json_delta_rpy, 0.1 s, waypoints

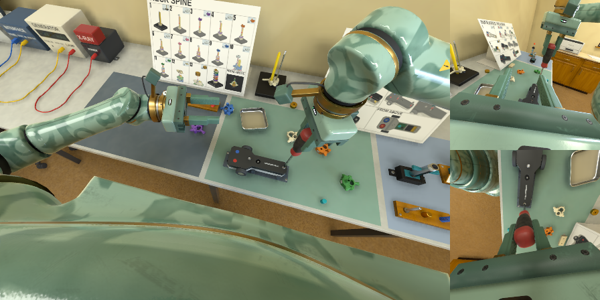R 361 -112 1017, 1 -3 -100, 95 31 0, 28. L 395 114 1013, 27 -96 -7, -96 -27 -2, 50. Base. Camera 124 16 1362, 43 11 -90, 25 -97 0

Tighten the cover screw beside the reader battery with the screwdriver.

{"right": {"position": {"x": -1.2, "y": -2.4, "z": -0.3}, "rotation": {"roll": 0.0, "pitch": 0.0, "yaw": 17.7}, "grip": 0.00}, "left": {"position": {"x": 0.4, "y": 0.5, "z": 0.1}, "rotation": {"roll": 0.1, "pitch": -0.1, "yaw": 0.0}}, "base": {"forward": 0.2, "left": -0.4, "turn_left": 0.0}}
